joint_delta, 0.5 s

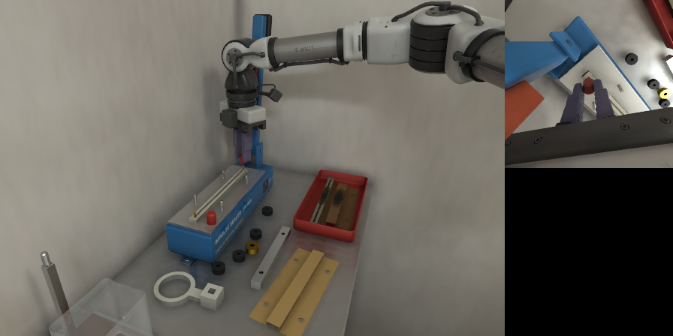R joints 41 100 -104 67 -75 82 120, 873 -93 118, 0 -1 -100, -99 10 0, 17. Torso joints 688. Base. Camera 345 405 428, 64 -64 -43, -71 -71 0

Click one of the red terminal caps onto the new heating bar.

R499490493500494489501491 B500500500
